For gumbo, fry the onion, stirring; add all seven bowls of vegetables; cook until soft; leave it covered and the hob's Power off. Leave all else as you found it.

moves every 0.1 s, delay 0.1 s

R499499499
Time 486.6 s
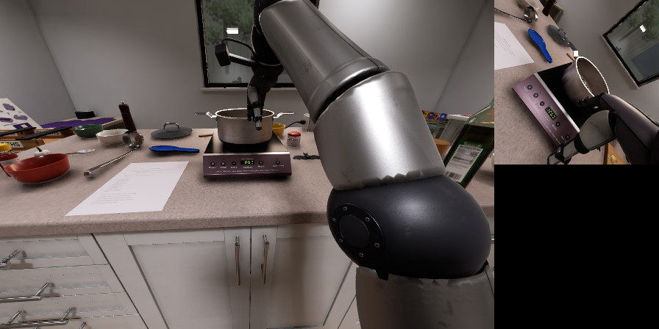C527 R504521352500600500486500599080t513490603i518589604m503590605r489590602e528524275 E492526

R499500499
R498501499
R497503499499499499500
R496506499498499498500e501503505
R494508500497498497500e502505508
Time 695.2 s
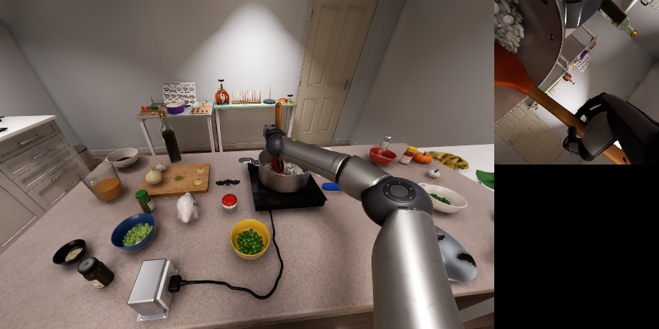C536 R531571406564518574424501565007t513525591i515552591m505538553r492537547e563555298 E494535

R494499470t505523486i505477483
hold
hold
hold
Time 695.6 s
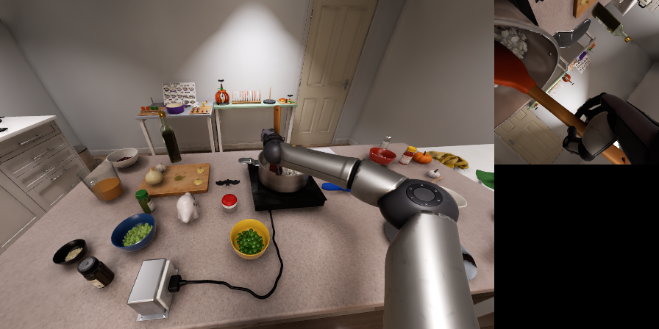C536 R529571398564518575424501565007t513525591i515552591m505538553r492537547e568554295 E494535

hold
hold
hold
hold
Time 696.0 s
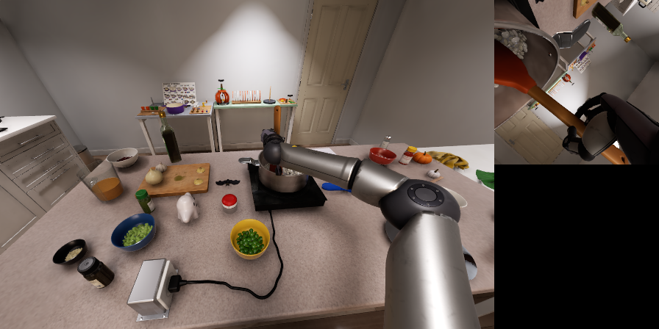C536 R529571397564518574424501565007t513525591i516552591m505538553r492537547e568553295 E494535

hold
hold
hold
R503498489
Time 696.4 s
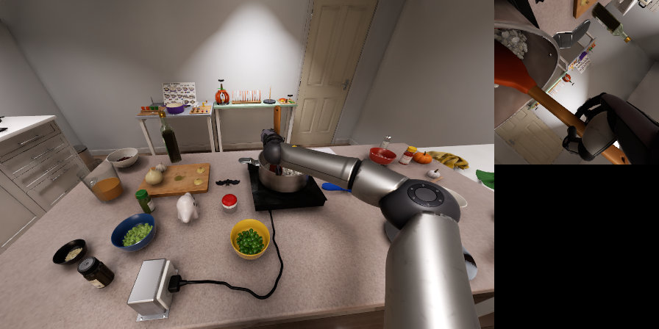C536 R529571397564518574424501565007t513525591i516552591m505538553r492537547e568553295 E494535

R508498481
R515498476
R521499478
R525499485
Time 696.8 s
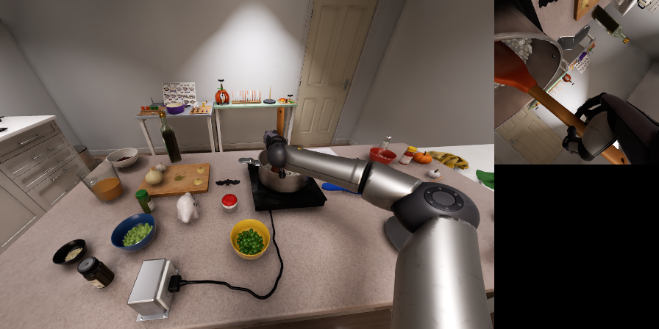C536 R532571393564518575424501565007t513525591i516552591m505538553r492537547e572553293 E494535

R526499492
R526498499
R525499505
R522499511
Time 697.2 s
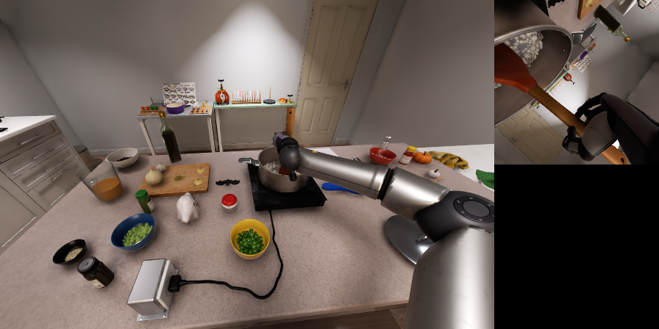C536 R540571390564518575424501565007t513525591i516552591m505538553r492537547e579553288 E494535

R520499515
R514499518
R509499519
R504499519
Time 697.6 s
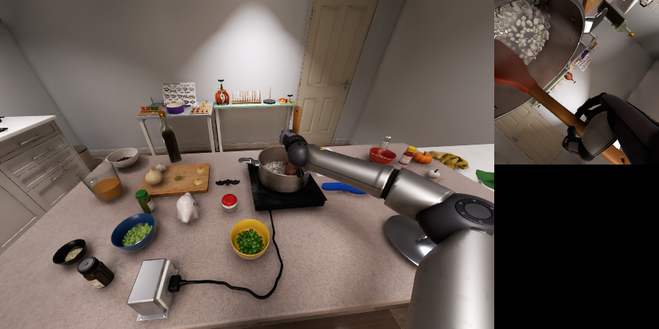C536 R546571395564518574424501565007t513525591i516552591m505538553r492537547e580554288 E494535

R500498517
R496498516t505523486
R493499514
R490499511
